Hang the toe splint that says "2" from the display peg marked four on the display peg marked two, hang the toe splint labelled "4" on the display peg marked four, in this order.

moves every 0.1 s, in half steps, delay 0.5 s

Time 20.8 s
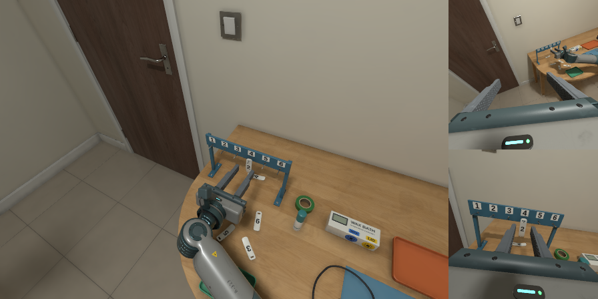C545 R508633359548518586587500451040e526635233 L347550294555548568574510434128e260570203

R507498513
R504498507
hold
hold
R500498498500498500472
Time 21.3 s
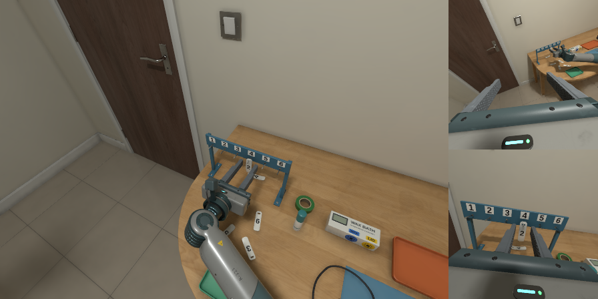C545 R512633365548517586587500451040e526633237 L347550294555548568574510434128e260570203

hold
hold
hold
hold
hold
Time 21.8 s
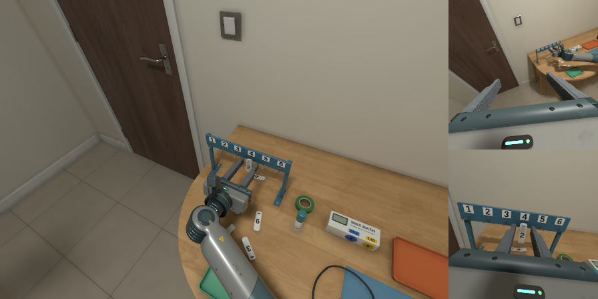C545 R513633366549518585587500450040e526633238 L347550294555548568574510434128e260570203

R501496496
R499496494
R498494492
R495494487
R491494482
R488494478
R485494475
R481492474
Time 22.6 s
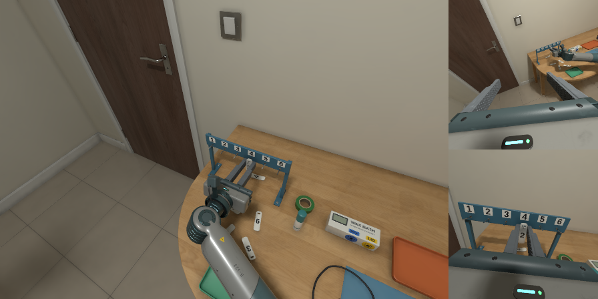C545 R512633366548518586587500451020e527633238 L347550294555548568574510434128e260570203

R468492479502502500500
R454494491
R437496512
R425496529
R417496541
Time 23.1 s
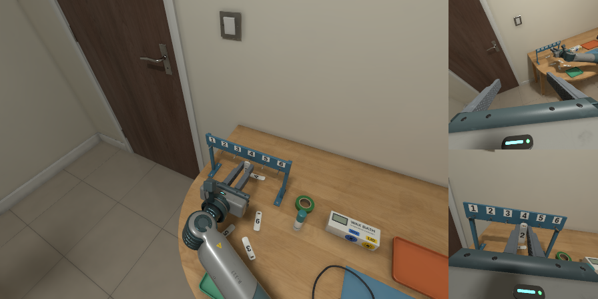C545 R510632363548518586587500451020e527634236 L347550294555548568574510434128e260570203

R420496543500498500500
R439498536
R460498529
R484500520
R498500517
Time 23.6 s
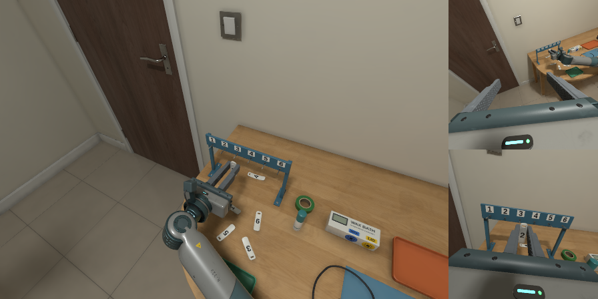C545 R498632364549517585587500450020e518638240 L347550294555548568574510434128e260570203

R505502513
R507500511
hold
R503498503
hold
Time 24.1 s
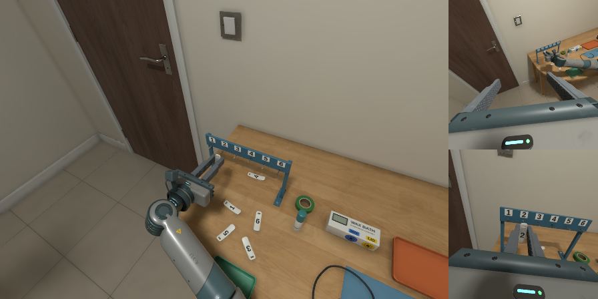C545 R487632371549517586587500451020e507641249 L346550294555548568574510434128e260570203

hold
hold
hold
R502498500
R503498503
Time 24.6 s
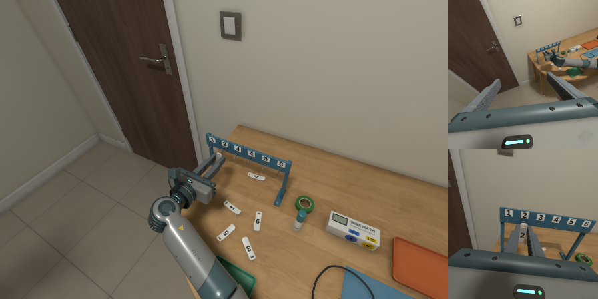C545 R488632373548517586587500451020e507640251 L346550294555548568574510434128e260570203

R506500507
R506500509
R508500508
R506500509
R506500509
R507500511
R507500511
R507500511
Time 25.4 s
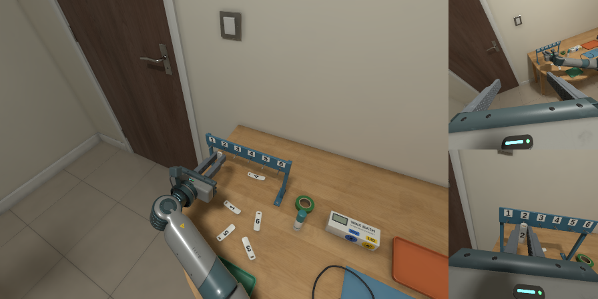C545 R489632375548517586587500451020e507640251 L346550294555548568574510434128e260570203

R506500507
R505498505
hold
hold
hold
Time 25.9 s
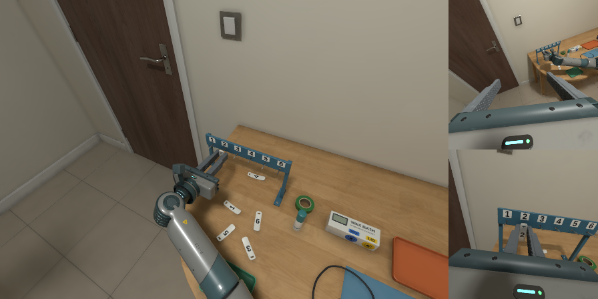C545 R490633377549517586587500451020e507639253 L347550294555548568574510434128e260570203

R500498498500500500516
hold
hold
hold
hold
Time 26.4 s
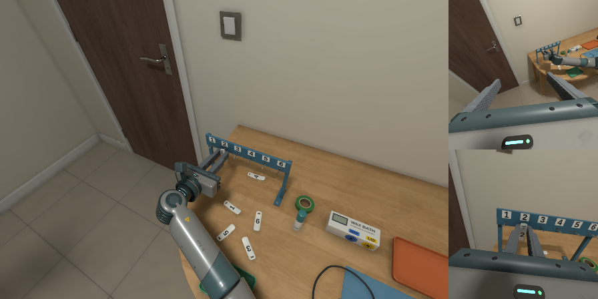C545 R491633379548517586587500451020e508639253 L347550294555548568574510434128e260570203

hold
hold
R501498496500500500504
R498498492
R494498483
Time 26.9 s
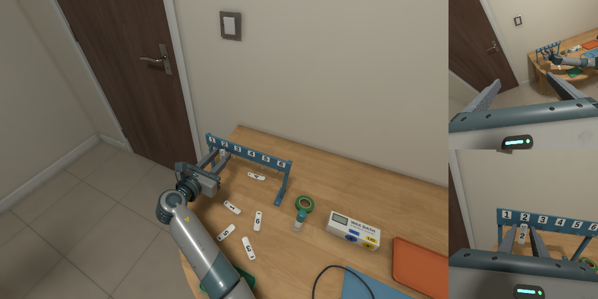C545 R491633379548517586587500451036e508639253 L347550294555548568574510434128e260570203

R489500472500500500540
R490510453496498501540
R498522441494496501523
R521538433489492505500
R545552433485490508500
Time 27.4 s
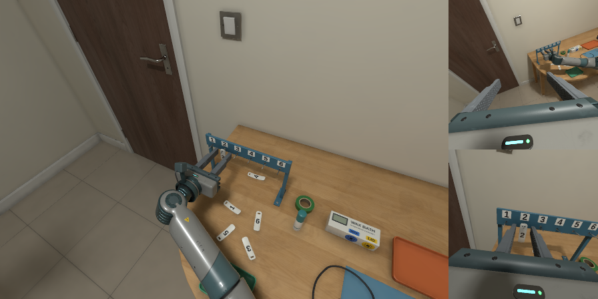C545 R491633379548517586587500451040e508639253 L346550294555548568574510434128e260570203

R571562445480490509500
R585566460476490510500e585460446
R592564490474494511500
R591562517476496512500
R580558548478502512500
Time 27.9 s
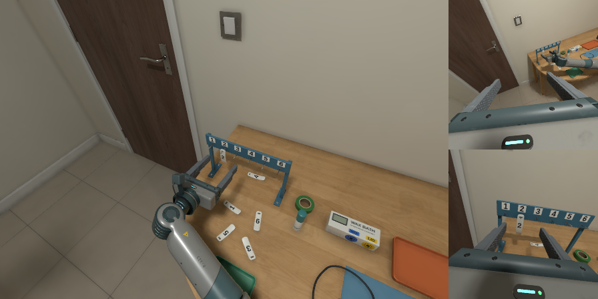C545 R490637368546521586588500453092e512640245 L346550294555548568574510434128e260570203

R566554568482504511500
R550546576485506508500
R539542573491504504500
R527534559495504503500 L499498496
R519526545
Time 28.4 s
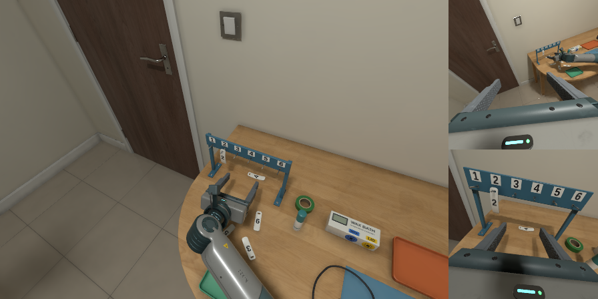C545 R508652362538539584591499459092e530631235 L347550294555548568574510434128e260570203

R512518532
R510514522
R505508513
R504504507
hold
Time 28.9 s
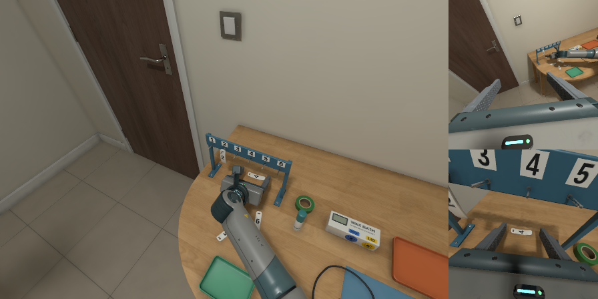C545 R520663378538549578590500456092e529627248 L347550294555548568574510434128e260570203

hold
hold
R500498498500500500494
R500500498
R498502500500498500500
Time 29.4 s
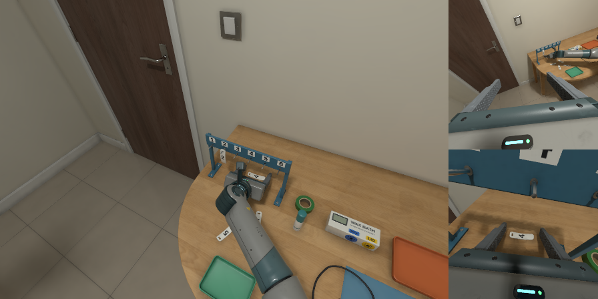C545 R522666384538550578590500456092e527627252 L347550294555548568574510434128e260570202

R498506500500496500500
R499506502
R500508500500496500500e494504500
R500508500
R500510498
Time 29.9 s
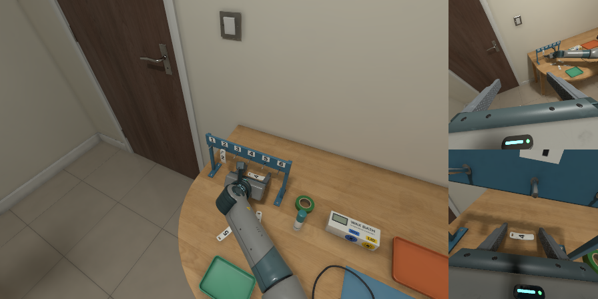C545 R523667384538550578590500456086e527627252 L346550294555548568574510434128e260570202

R500508498
R500508498
R500508498
R500508498
R500498498
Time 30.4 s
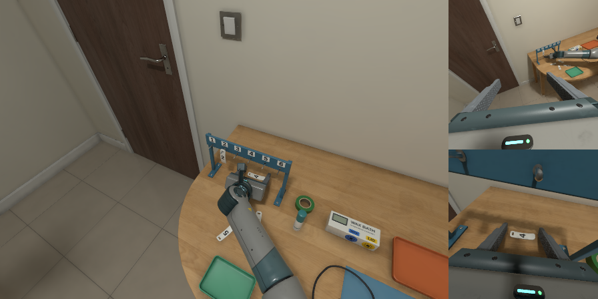C545 R522669385536550578591500458086e527627252 L347550294555548568574510434128e260570202

hold
hold
hold
hold
hold
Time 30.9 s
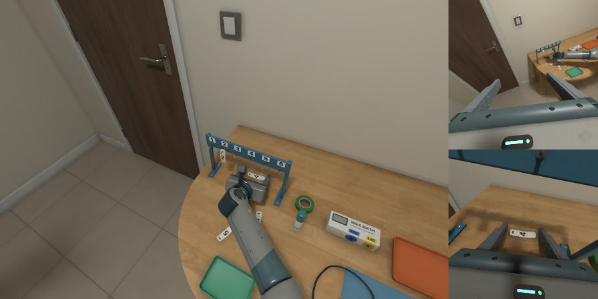C545 R522671385536550579591500458086e526628251 L346550294555548568574510434128e260570202

hold
R500496498500500500478
hold
hold
hold
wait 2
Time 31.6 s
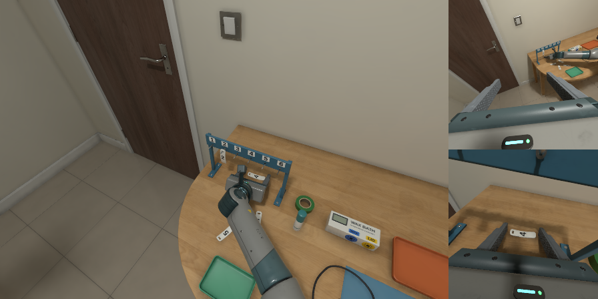C545 R522671385536550579591500458086e526628252 L346550294555548568574510434128e260570202

R500494498
R499492496
R495484489
R493474479500502500500
R485462465503508503500
R479454450506516507500
R474450436509524510500
R475446432514532513500
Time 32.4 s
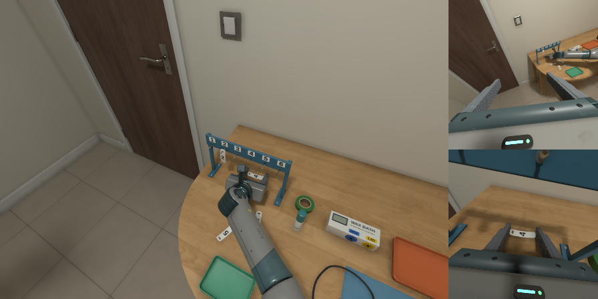C545 R522670384536550579591500458069e526628252 L347550294555548568574510434128e260570202

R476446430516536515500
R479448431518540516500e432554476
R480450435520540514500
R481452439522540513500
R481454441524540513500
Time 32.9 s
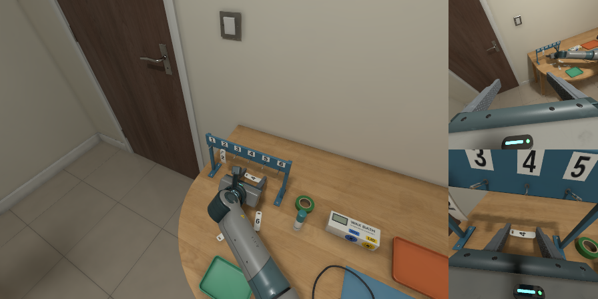C545 R518661375541549576586506449069e527629247 L347550294555548568574510434128e260570202

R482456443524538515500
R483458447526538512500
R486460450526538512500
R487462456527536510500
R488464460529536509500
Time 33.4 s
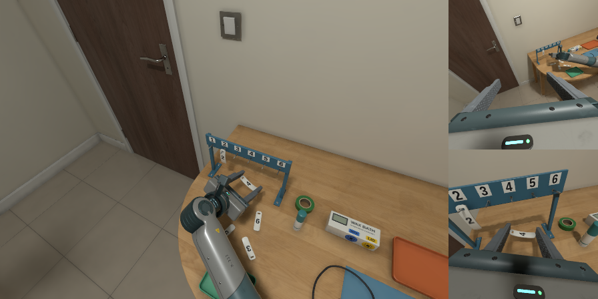C545 R513651360557545569567524429069e514640241 L346550294555548568574510434128e260570202

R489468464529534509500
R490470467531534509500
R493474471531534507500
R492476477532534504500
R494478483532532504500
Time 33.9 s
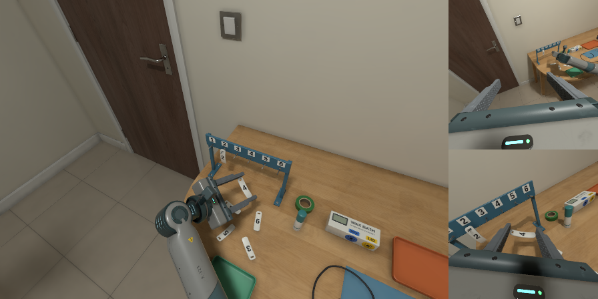C545 R510642349571539559542545421069e499647239 L346550294555548568574510434128e260570202

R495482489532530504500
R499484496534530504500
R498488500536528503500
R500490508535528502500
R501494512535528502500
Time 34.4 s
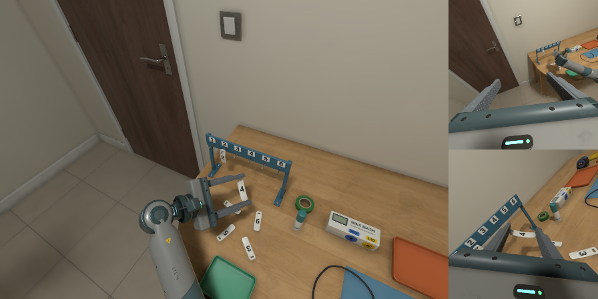C545 R508636343583530547518565426069e485651240 L346550294555548568574510434128e260570202

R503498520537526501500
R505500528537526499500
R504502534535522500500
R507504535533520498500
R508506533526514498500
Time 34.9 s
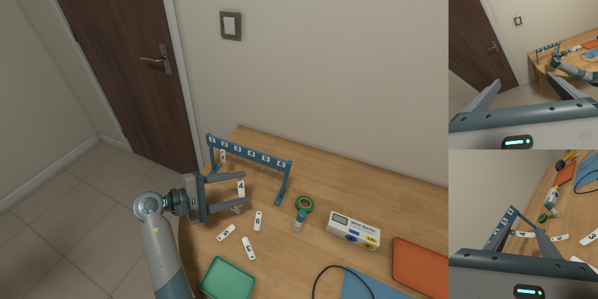C545 R507633343591522534501583444069e474651246 L346550294555548568574510434128e260570202

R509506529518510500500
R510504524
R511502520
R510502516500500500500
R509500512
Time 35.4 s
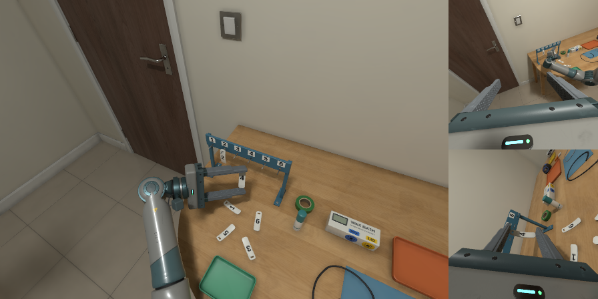C545 R508634349597514522494594467069e467647256 L346550294555548568574510434128e260570202

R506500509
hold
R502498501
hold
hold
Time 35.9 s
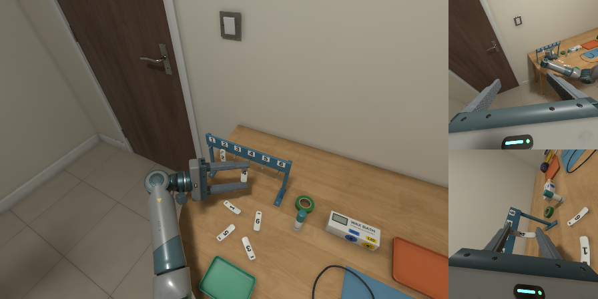C545 R510635355598512519493597476069e466644262 L346550294555548568574510434128e260570202

hold
R502500500
R504502501
R507502502
R507502504
R506500507
R506500509
R507500511
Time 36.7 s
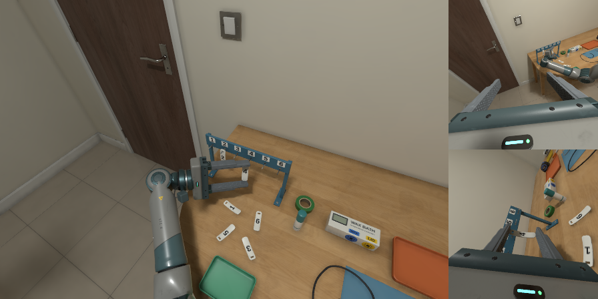C545 R511635357598512519493597475069e466644263 L346550294555548568574510434128e260570202

R509500510
R508500508
R506500509
R506500507
R506500507
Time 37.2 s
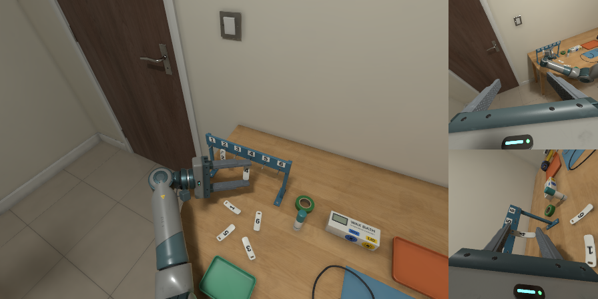C545 R512636358598512518493597475069e466643264 L346550294555548568574510434128e260570202

R505500505
hold
hold
hold
R500498498500500500519
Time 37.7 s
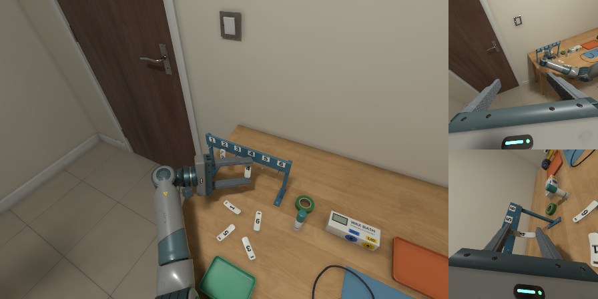C545 R513636360598512518493597475069e467642266 L346550294555548568574510434128e260570202

hold
hold
hold
hold
R501498496
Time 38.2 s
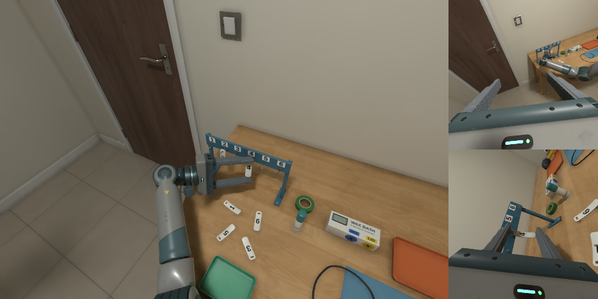C545 R514637362598512519493597475069e467642267 L346550294555548568574510434128e260570202

R498498492
R491498482
R483498471
R467494457502498500500
R450490447502494500500
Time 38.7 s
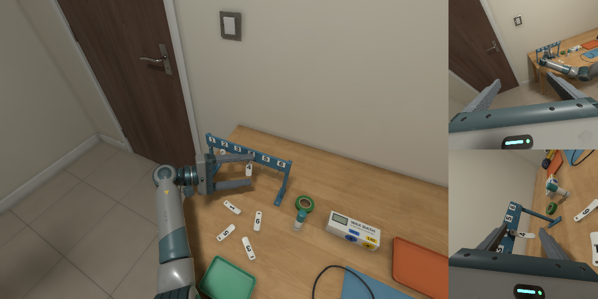C545 R514637362598512518493597475088e467642267 L346550294555548568574510434128e260570202

R429484446502490500500
R413480449501486498500
R411478458503484497500
R420480466503484497500e480514462
R445484477503488497500
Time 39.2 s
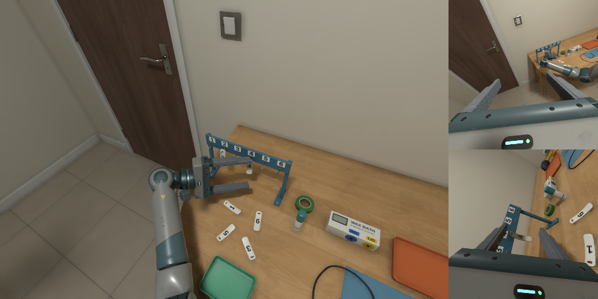C545 R511636357597512519493597475088e466644263 L346550294555548568574510434128e260570202

R468490485
R488494493
hold
R500498500500500500500
hold
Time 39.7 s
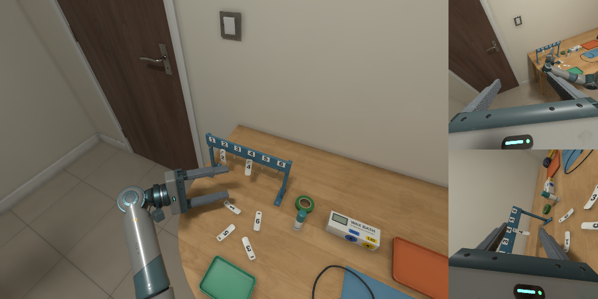C545 R493632347595510530497597477088e460649251 L346550294555548568574510434128e260570202

hold
hold
hold
hold
R504500499
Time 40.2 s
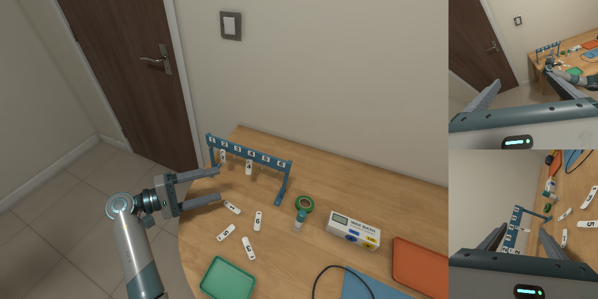C545 R488631345594509533498597477088e459650249 L346550294555548568574510434128e260570202

hold
hold
R501498498
hold
hold
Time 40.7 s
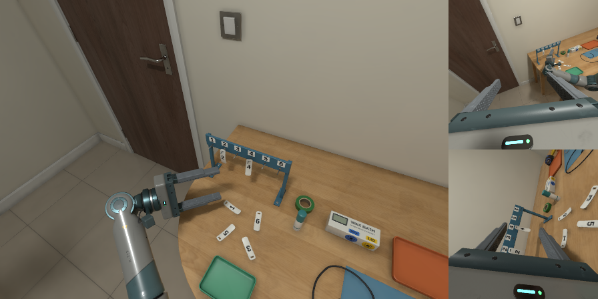C545 R488631345594509533498597477088e459650249 L346550294555548568574510434128e260570202

hold
hold
hold
hold
hold
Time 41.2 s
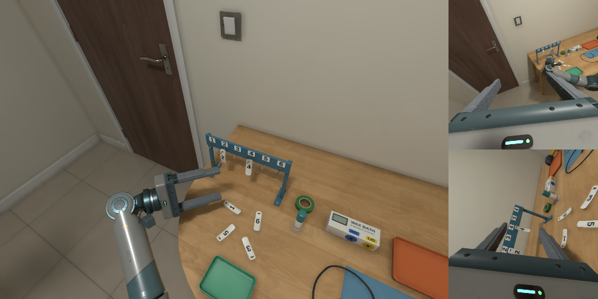C545 R489631345594509533498597477088e459650249 L346550294555548568574510434128e260570202

hold
hold
hold
hold
hold
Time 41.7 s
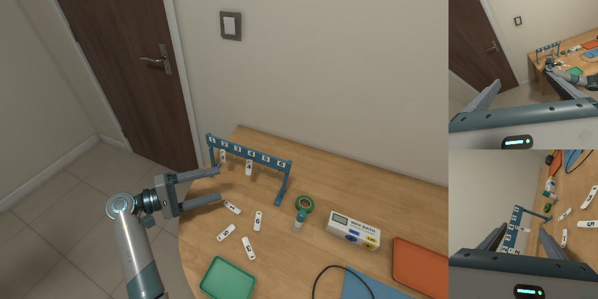C545 R488631345594509533498597477088e459650249 L346550294555548568574510434128e260570202

done
